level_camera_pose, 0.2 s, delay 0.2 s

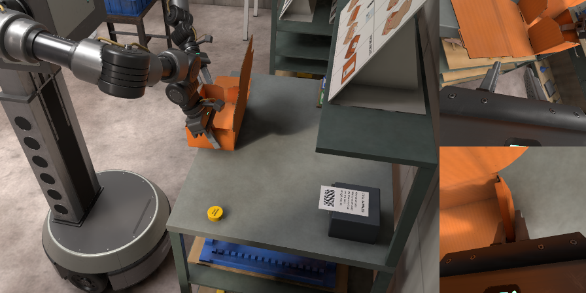R -44 880 980, 42 90 -9, -21 0 -98, 10. L -93 896 1324, 36 48 -80, -63 -50 -59, 44. Base. Camera 1725, -3 67 74, 100 4 0
R489720495542590491479500402010 L477724581536548420437450441044 B500500500

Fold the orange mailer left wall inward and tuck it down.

R490723495545589490479500402009 L484734576536545418431454444038
